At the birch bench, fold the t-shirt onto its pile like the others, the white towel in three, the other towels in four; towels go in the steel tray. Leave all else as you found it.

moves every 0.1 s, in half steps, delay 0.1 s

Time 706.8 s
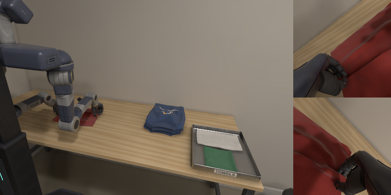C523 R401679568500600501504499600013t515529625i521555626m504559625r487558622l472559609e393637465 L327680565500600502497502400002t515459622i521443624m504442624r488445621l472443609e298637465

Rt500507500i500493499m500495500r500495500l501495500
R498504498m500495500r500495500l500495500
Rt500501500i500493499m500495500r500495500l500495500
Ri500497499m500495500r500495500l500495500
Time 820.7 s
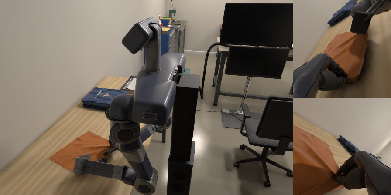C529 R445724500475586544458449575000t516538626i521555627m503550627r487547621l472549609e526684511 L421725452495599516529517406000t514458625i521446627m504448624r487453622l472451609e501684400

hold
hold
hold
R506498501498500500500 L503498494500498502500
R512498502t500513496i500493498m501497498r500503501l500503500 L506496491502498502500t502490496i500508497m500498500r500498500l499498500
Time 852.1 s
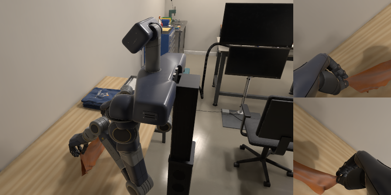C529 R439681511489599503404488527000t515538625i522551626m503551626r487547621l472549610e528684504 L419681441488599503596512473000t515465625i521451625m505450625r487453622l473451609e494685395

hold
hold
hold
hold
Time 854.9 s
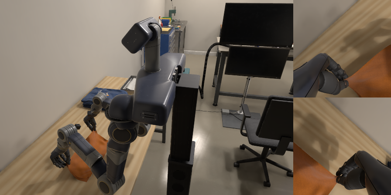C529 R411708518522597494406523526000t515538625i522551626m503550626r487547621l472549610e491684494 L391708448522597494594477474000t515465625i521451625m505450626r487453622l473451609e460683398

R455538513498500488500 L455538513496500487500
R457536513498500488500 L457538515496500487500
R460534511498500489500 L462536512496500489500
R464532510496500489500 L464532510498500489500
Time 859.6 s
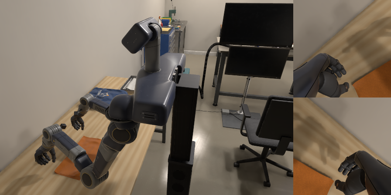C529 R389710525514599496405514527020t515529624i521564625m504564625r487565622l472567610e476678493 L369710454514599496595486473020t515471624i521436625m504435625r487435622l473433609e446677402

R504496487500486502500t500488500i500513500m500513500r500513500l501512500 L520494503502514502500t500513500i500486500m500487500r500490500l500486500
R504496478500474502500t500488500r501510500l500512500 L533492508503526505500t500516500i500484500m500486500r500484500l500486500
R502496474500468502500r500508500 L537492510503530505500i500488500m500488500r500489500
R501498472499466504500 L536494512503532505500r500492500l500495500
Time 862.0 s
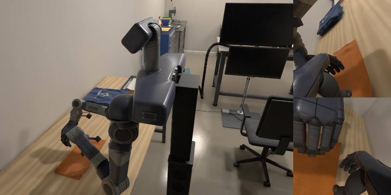C529 R387713493501600500455500411046t515516624i521577625m504577625r487577622l472579610e467673499 L413708473482598502496501400054t515487624i521419625m504418625r487418622l473417609e469685396

R500514478498472502500 L536508516498528510500
R501518482498476502500 L530506513499524508500
R502522490500486502500 L521504510499514504500
R503528494 L515504505
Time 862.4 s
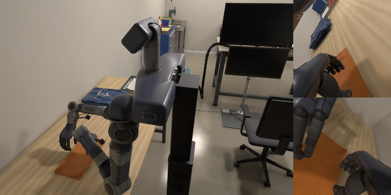C529 R387716488500600498474499404046t515516624i521577625m504577625r487577622l472579610e464671499 L420710477476597505476499403054t515487624i521419625m504418625r487418622l473417609e471686396

R502532498500498500500 L512504504
R502530498 L510504504498500500500
R502518500
R502506500
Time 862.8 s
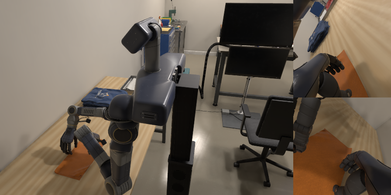C529 R387723488500600499475499403046t515516624i521577625m504577625r487577622l472579610e464671500 L422711478476597504476498403054t515487624i521419625m504418625r487418622l473417609e471686396

hold
hold
R502504498
R500510498
R500512500
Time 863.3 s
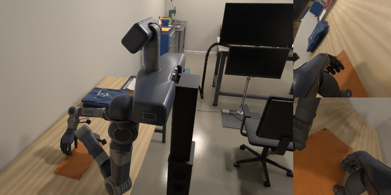C529 R387724488500600499475499403046t515516624i521577625m504577625r487577622l472579610e464670500 L422711478476597504476498403054t515487624i521419625m504418625r487418622l473417609e471686396

R500510500
R502506498
hold
hold
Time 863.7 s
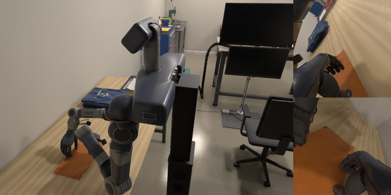C529 R387726488500600499475499403046t515516624i521577625m504577625r487577622l472579610e464670500 L422711478476597504476498403054t515487624i521419625m504418625r487418622l473417609e471686396

hold
R502500500
R502502500
R502502500
hold
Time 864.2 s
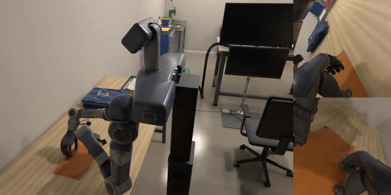C529 R387727488500600499475499403046t515516624i521577625m504577625r487577622l472579610e464670500 L422711478476597504476498403054t515487624i521419625m504418625r487418622l473417609e471686396

R502500498
R502502498
hold
R502502500
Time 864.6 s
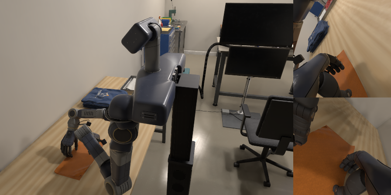C529 R387727488500600499475499403046t515516624i521577625m504577625r487577622l472579610e464670500 L422711478476597504476498403054t515487624i521419625m504418625r487418622l473417609e471686396

hold
hold
Rt500505500i500496500m500496500r500495500l500498500
Ri500495500m500495500l500497500
R502502498t500505500r500494500l500497500
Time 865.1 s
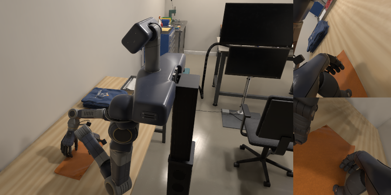C529 R387728488500600499475499403041t515519624i521574625m504574625r487574622l472578610e464670500 L422711478476597504476498403054t515487624i521419625m504418625r487418622l473417609e471686396

R502504498t500505500i500495500m500495500r500494500l500497500
Ri500496500m500495500r500494500l500496500
Ri500495500r500494500
R502504498500500500500t500505500i500495500m500495500r500494500l500496500
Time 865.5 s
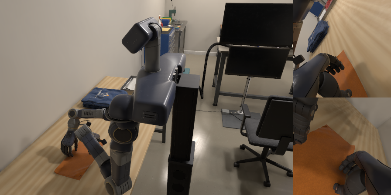C529 R387728488500600499475499403033t515521624i521569625m504568625r487567622l472574610e464670500 L422711478476597504476498403054t515487624i521419625m504418625r487418622l473417609e471686396

Ri500495500m500495500r500494500l500496500
Rt500505500i500495500r500494500l500496500
R504502499t500506500i500495500m500495500r500494500l500495500
Rt500506500i500495500m500495500r500494500l500494500
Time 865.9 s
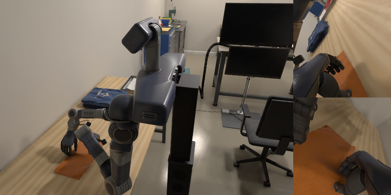C529 R387728488500600499475499403024t515524625i521563625m504563625r487559622l472569610e464670500 L422711478476597504476498403054t515487624i521419625m504418625r487418622l473417609e471686396

Rt500507500i500495500m500495500r500494500l500494500
Rt500507500i500495500m500495500r500494500l500494500
R502504498t500507499i500494500m500495500r500494500l501494500
Rt500508499i500494500m500495500r500494499l501494500
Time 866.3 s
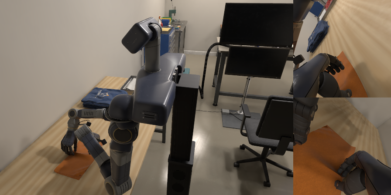C529 R387727488500600499475499403013t515529625i521558626m504557625r487552622l472561610e464670500 L422711478476597504476498403054t515487624i521419625m504418625r487418622l473417609e471686396

Rt500508499i500494500m500495500r500495499l500494500
Ri500493500m500495500l500494499
Rt500506500i500493499m500495500l500494499
Rt500507499i500493498m500494499l500494500
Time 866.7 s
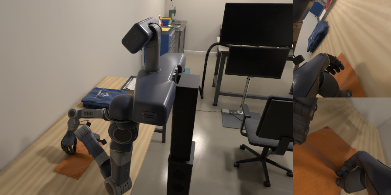C529 R386727488500600499475499403002t515534625i521551626m504552626r487547621l472553609e464670500 L422711478476597504476498403054t515487624i521419625m504418625r487418622l473417609e471686396

Rt500503499i500497499m500498499
Rt501509498i499495498m501498499
Rt501513496i499492497m501497498
Rt501515496
hold
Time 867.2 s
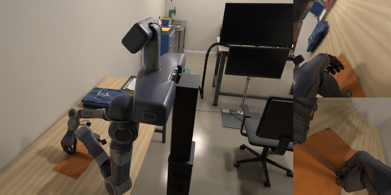C529 R386727488500600499475499403000t515536625i522550625m504550625r487547621l472549610e464670500 L422711478476597504476498403054t515487624i521419625m504418625r487418622l473417609e471686396

hold
Ri498492497
hold
Rm500496498
hold
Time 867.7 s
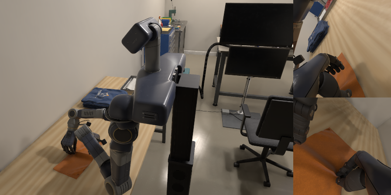C529 R386727488500600499475499403000t515536625i520550625m504551625r487547621l472549610e464670500 L422711478476597504476498403054t515487624i521419625m504418625r487418622l473417609e471686396

Ri500491497
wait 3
R504502499
hold
R504504499
hold
hold
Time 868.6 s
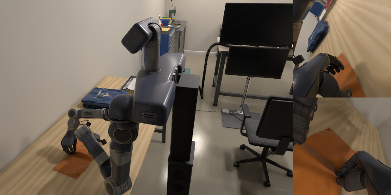C529 R386727488500600499475499403000t515536625i522550625m504551625r487547621l472549610e464670500 L422711478476597504476498403054t515487624i521419625m504418625r487418622l473417609e471686396

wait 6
R504494501
R504482501
R502474498m500496499
R504472499
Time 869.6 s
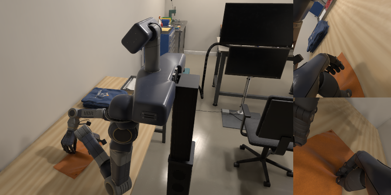C529 R387725488500600499475499403000t515537625i522550625m504550625r487547621l472549610e464671500 L422711478476597504476498403054t515487624i521419625m504418625r487418622l473417609e471686396

R504472499
R502474500t501513496
R502474500 L502500498
R502474500
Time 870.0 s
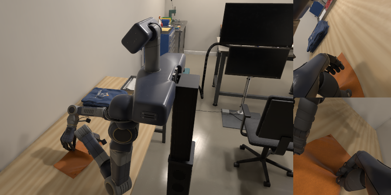C529 R387720488500600499475499403000t515537625i522550625m504548625r487547621l472549610e464671499 L422711478476597504476498403054t515487624i521419625m504418625r487418622l473417609e471686396

R502484498
hold
R502498500
hold
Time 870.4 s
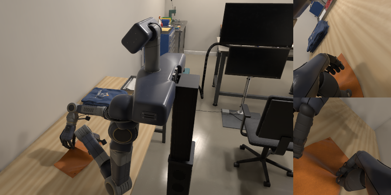C529 R387717488500600499475499403000t515537625i522550626m504548625r487547621l472549610e464670499 L422711477476597504476498403054t515487624i521419625m504418625r487418622l473417609e472686396

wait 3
R502492498500502500500 L493510503501502496500t500496500i500503500m500503500r500503500l500504500e479496494
R504486499 L485522506499502492500t500494500i500505500m500505500r500505500l500505500e466494496
R506484499 L481526503498502489500i500505500r500505500l500505500
R504486499 L485524506498502488500t500496500i500504500m500505500r500505500l500503500
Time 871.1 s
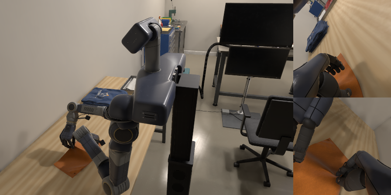C529 R387715488500600499474499403000t515537625i522550626m504548625r487547621l472549610e464671499 L420714478480598504475498403046t515484624i521423625m504422625r487422622l473421609e466685396

R505486497 L487522506500502490500t500497500i500502500m500501500r500503500
R507486497 L487522504499502492500t500499500m500502500
R506488499 L489522502499502492500t500498500i500502500
R504490499 L491520503499502492500t500501500i499500500m500500501
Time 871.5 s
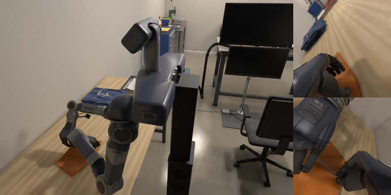C529 R388712488500600499474499403000t515537625i522550626m504548625r487547621l472549610e465671499 L417720479488599503473499404041t515481624i521425625m504425625r487425622l473423609e461683397

R504494499 L494510501499500496500t500500501i500501500m500501500
Lt500501500
hold
hold
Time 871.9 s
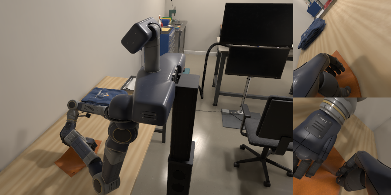C529 R388711488500600499474499403000t515537625i522550626m504548625r487547621l472549610e465671499 L416722479491600502473500404040t515481624i521426625m504426625r487425622l473423609e459683397

L498508500500500498500i500499500
L494518499499500496500
L492520497499500496500
L494518497499500496500
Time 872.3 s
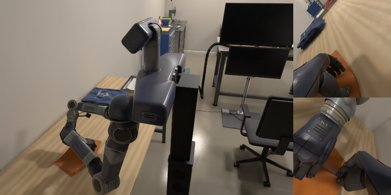C529 R388711488500600499474499403000t515537625i522550626m504548625r487547621l472549610e465671499 L415724479493600502473500404040t515481624i521426625m504426625r487425622l473423609e458682397

R502498500500500502500 L498510498
hold
hold
hold
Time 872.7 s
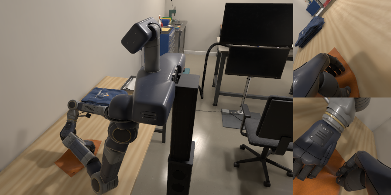C529 R388711488499600499474499403000t515537625i522550626m504548625r487547621l472549610e465671499 L414726479495600501473500404041t515481624i521425625m504426625r487425622l473423609e457682397

L502502500
hold
L502502500
R502498498
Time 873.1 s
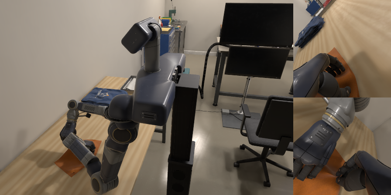C529 R388711488499600499474499403000t515537625i522550626m504548625r487547621l472549610e465671499 L414727479495600501473500404041t515481624i521425625m504426625r487425622l473423609e457682397

L502502498
hold
hold
Rm501497499
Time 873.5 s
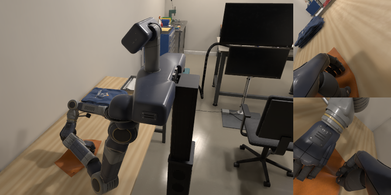C529 R388711487499600499474499403000t515537625i522550626m504548626r487547621l472549610e465671499 L414727479495600501473500404040t515481624i521425625m504426625r487425622l473423609e457682397

L502500500
hold
Lm500499500
Rm500497498
hold
Lt500496500i500504500m500504500r500505500l500504500
Li500505500l500505500
L500502498t500496500m500505500r500506500l500505500
Lt500496500i500505500m500505500r500506500l500505500
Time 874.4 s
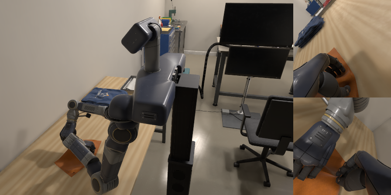C529 R388711488499600499474499403000t515537625i522550626m504548625r487547621l472549610e465671499 L414727479495600501473500404033t515478624i521429625m504430625r487430622l473427609e457682397

Li500505500m500505500r500506500l500505500
Lt500496500i500505500m500505500r500506500l500505500
L502502500t500496500i500505500m500505500r500506500l500505500
Lt500496500i500505500m500505500r500506500l500505500
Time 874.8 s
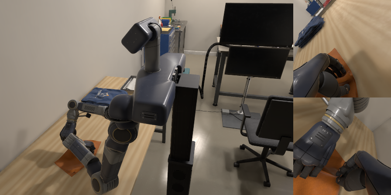C529 R388711488499600499474499403000t515537625i522550626m504548625r487547621l472549610e465671499 L414727479495600501473500404024t515474624i521434625m504436625r487437622l473433609e457682398

Lt500496500i500505500m500505500r500506500l500505500
Lt500496500i500505500m500505500r500506500l500505500
L502504498t500495500i500505500m500505500r500506500l500505500
Lt500495500i500505500m500505500r500506499l500505500
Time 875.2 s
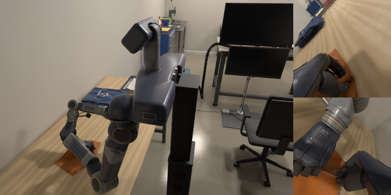C529 R388711488499600499474499403000t515537625i522550626m504548625r487547621l472549610e465671499 L414727479495600501473500404014t515470624i521440626m504442625r487444622l473439609e457682398

Lt500495500i500505500m500505500r500506499l500505500
Lt500495500i500506500m500505500r500506500l500505500
Lt500494500i500506500m500505500r500505500l500505500
Lt500493499i500507499m500506499l500505500
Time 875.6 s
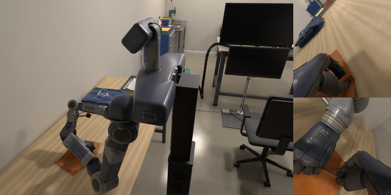C529 R388711488499600499474499403000t515537625i522550626m504548625r487547621l472549610e465671499 L414727479495600502473500404006t515467625i521445626m504446626r487451622l473445609e457682398

L503502496t500492499i500507498m500506499l500505500
Lt500495499i500505499m500502499l500504500
L502504498t500490498i500505499m500502499
Lt501485495i499508497m500503498
